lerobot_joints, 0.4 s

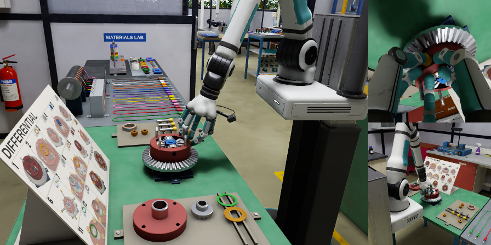R joints -29 17 135 -39 11 59, 463 190 100, 34 5 -94, 93 13 34, 28, tips 0 -22 146, 21 -7 147, 13 18 146, -13 17 146, -21 -7 147. Torso joints 693. Base. Camera 565 1079 513, -8 -92 -37, -100 8 2
{"j1.pos": -29.0, "j2.pos": 17.2, "j3.pos": 135.4, "j4.pos": -39.2, "j5.pos": 10.9, "j6.pos": 58.6, "grip.pos": 17, "thumb_x.pos": 0.0, "thumb_y.pos": -22.1, "thumb_z.pos": 146.4, "index_x.pos": 21.1, "index_y.pos": -6.6, "index_z.pos": 147.1, "middle_x.pos": 13.3, "middle_y.pos": 17.6, "middle_z.pos": 146.4, "ring_x.pos": -12.8, "ring_y.pos": 17.0, "ring_z.pos": 146.2, "little_x.pos": -20.8, "little_y.pos": -6.8, "little_z.pos": 146.8, "t1.pos": 693.3, "forward.pos": 0.0, "left.pos": 0.0, "turn_left.pos": 0.0}

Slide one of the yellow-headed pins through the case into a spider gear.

{"j1.pos": -28.6, "j2.pos": 10.5, "j3.pos": 135.5, "j4.pos": -22.7, "j5.pos": 17.0, "j6.pos": 41.5, "grip.pos": 19, "thumb_x.pos": 0.0, "thumb_y.pos": -23.8, "thumb_z.pos": 146.3, "index_x.pos": 23.1, "index_y.pos": -7.6, "index_z.pos": 146.1, "middle_x.pos": 14.3, "middle_y.pos": 19.6, "middle_z.pos": 146.4, "ring_x.pos": -13.8, "ring_y.pos": 19.1, "ring_z.pos": 146.2, "little_x.pos": -22.8, "little_y.pos": -7.8, "little_z.pos": 145.8, "t1.pos": 693.3, "forward.pos": -0.1, "left.pos": 0.2, "turn_left.pos": 0.0}
